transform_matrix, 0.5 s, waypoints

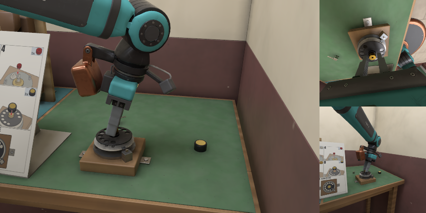R 278 -380 886, 3 29 -96, -100 9 0, 27. Camera -291 -452 1189, 91 -4 -41, -4 -100 2
matrix: -0.089 -0.996 0.030 0.278 -0.954 0.094 0.285 -0.380 -0.287 -0.003 -0.958 0.886; gripper: 0.027

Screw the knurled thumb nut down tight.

matrix: 0.296 -0.955 -0.005 0.279 -0.955 -0.296 0.008 -0.380 -0.009 0.002 -1.000 0.886
